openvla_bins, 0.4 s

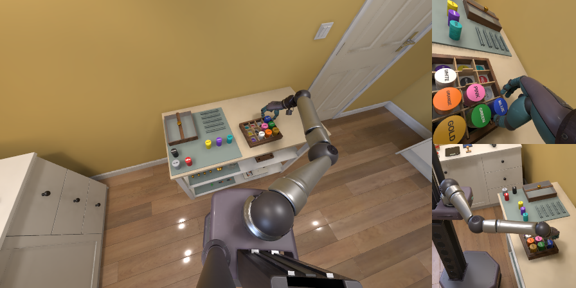R 349 -180 964, -2 51 86, -88 -42 23, 49, tips 15 15 124, 23 78 125, 6 78 125, -10 40 65, -21 39 59. Base. Camera 813, 0 -51 -86

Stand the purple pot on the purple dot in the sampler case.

72 146 103 128 129 130 129 128 128 128 128 128 128 128 128 128 128 128 129 128 128 128 128 128 128
